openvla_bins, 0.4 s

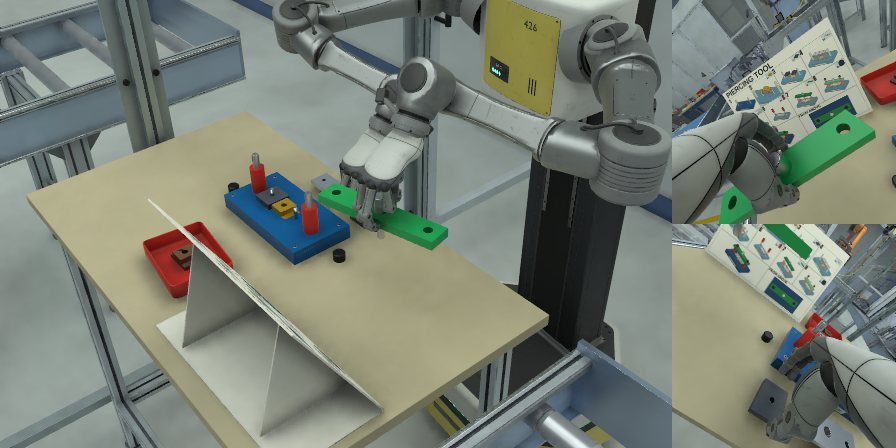R 63 -48 1645, 5 80 59, -80 39 -46, 66, tips 12 10 134, 26 92 136, 7 92 135, -11 43 71. L 77 -17 1348, 6 81 59, 63 -49 61, 41, tips 14 -21 134, 26 -78 135, 7 -79 135, -11 -47 60. Base. Camera 986, -5 -80 -59

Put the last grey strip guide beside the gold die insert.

129 142 140 128 128 128 128 129 132 128 128 122 128 128 122 128 128 128 128 128 128 128 128 128 128 65 128 128 128 128 128 128 128 128 128 128 128 128 128 128 128
